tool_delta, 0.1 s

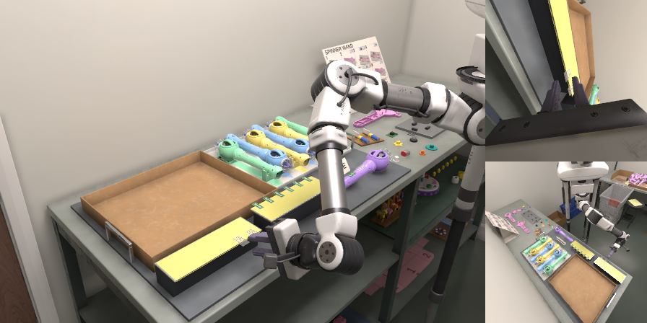R 28 580 727, -63 42 65, -29 -91 30, 24. Base. Camera 663, 0 46 89, 100 0 0

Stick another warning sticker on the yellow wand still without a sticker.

R500499503494501500500 B500500500
